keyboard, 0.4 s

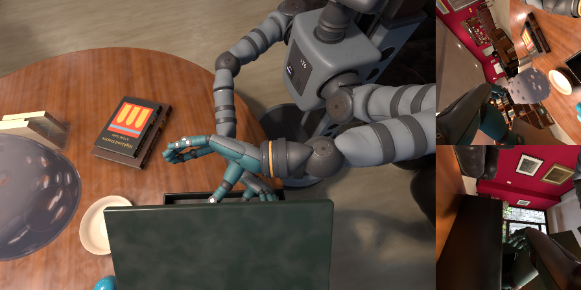R 66 638 99, -11 33 -94, 88 -40 -25, 72, tips 15 4 124, 21 91 126, 4 91 126, -13 91 121, -27 91 108. L -77 389 128, -81 27 -53, 55 0 -84, 96, tips 16 6 123, 21 -106 124, 4 -106 125, -13 -107 122, -28 -104 102. Camera 729, -6 89 46, 100 7 0

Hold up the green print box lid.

R> d1 w2 thumb 0 -1 1
